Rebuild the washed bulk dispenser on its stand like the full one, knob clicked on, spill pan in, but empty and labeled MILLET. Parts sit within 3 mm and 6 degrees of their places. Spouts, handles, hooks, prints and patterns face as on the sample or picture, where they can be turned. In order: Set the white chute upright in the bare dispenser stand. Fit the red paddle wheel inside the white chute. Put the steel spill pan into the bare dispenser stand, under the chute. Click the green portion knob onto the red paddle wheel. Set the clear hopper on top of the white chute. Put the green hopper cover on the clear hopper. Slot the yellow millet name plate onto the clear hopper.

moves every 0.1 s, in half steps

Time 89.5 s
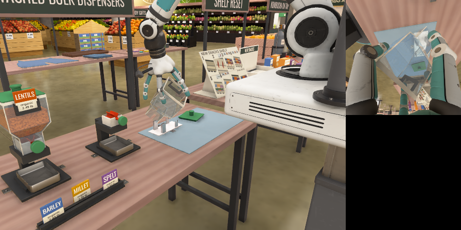C521 R492563486518597518526477594113t500437650i586472647m538554650r463554650l414472647e542432435

R478482495492532518500
R478484495491532516500
R478484495491532516500
R478482495489532515500
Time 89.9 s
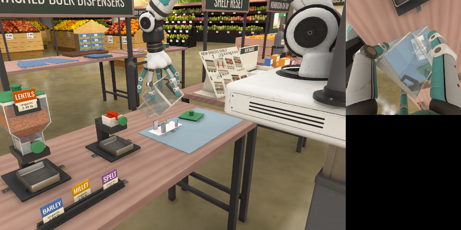C521 R486560485510599508550488586113t500437650i586472647m538554650r463554650l414472647e544431436

R479482493489530515500
R479482493487532514500
R478482495487532514500
R478484495486532511500
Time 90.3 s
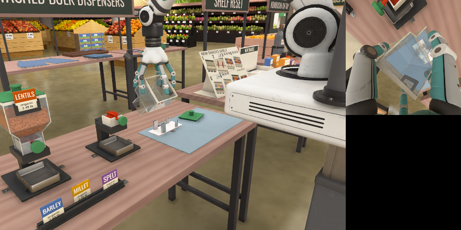C521 R481557483500600498570501572113t500437650i586472647m538554650r463554650l414472647e545431437

R478484495486532511500
R478484495484532510500
R479482493485532509500
R479482493483532508500
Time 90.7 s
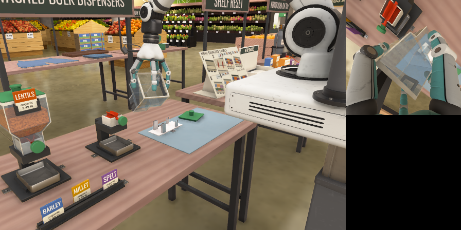C521 R475554482492599488584513552113t500437650i586472647m538554650r463554650l414472647e546432438

R478482495483532508500
R478484495481530507500
R478484495481530507500
R478484495481532507500
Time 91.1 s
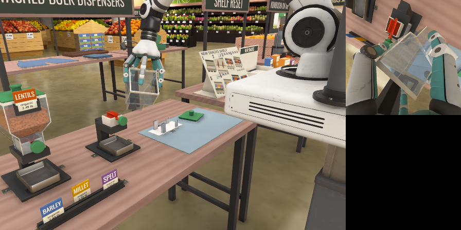C521 R469551480483596478593523528113t500437650i586472647m538554650r463554650l414472647e545433440

R479484493480530504500
R478482495479530503500
R478484495479530503500
R478484495479530503500
